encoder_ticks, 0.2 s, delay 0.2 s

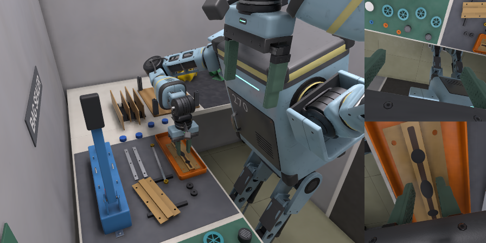R joints 88 44 -98 138 63 -87 4, 280 -156 865, 0 -1 -100, 100 3 0, 32. L joints 170 52 -105 100 134 -115 54, 335 289 1344, 0 0 -100, 0 -100 0, 110. Torso joints 465. Base. Camera 592 634 1529, -31 -79 -53, -93 37 -1
3048,2549,930,3616,2760,1062,2098,32,3982,2634,855,3190,3578,734,2666,110,465,0,0,2048

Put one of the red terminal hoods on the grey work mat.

3148,2581,1005,3583,2919,1041,2019,43,3982,2633,855,3190,3578,734,2666,110,465,0,0,2048
